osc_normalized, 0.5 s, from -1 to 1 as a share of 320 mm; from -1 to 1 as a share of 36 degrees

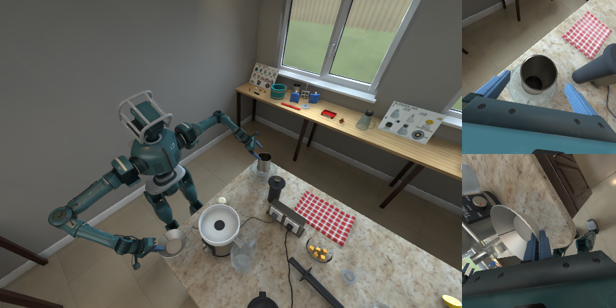R 411 -303 86, 26 53 -81, -35 -73 -59, 4. L 427 533 219, 57 36 -74, 54 -84 0, 110. Base. Camera 973 -313 1161, -51 51 -69, 73 68 -3

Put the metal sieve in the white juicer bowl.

[0.118, -0.075, 0.331, -0.005, 0.000, -0.024, 1.00, 0.000, 0.000, 0.000, 0.000, 0.000, 0.000, -1.00, 0.000, 0.000, 0.000]
